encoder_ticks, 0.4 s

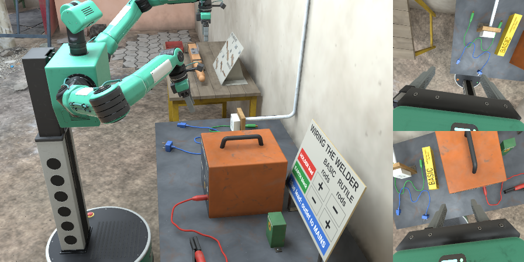R joints 125 58 -105 122 -84 84 -117, 524 -257 401, 34 0 -94, 0 -100 0, 60. L joints 135 41 -120 80 -58 98 -148, 621 323 513, 0 0 -100, 0 -100 0, 110. Torso joints 684. Base. Camera 476 -1685 1089, 4 87 -49, 100 -5 -1
3465,2706,858,3435,1087,3003,715,60,3589,2513,678,2953,1386,3165,362,110,684,0,0,2048

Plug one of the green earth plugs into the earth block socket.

3465,2708,858,3436,1087,3003,714,60,3590,2512,678,2953,1386,3166,364,110,684,3,94,2079
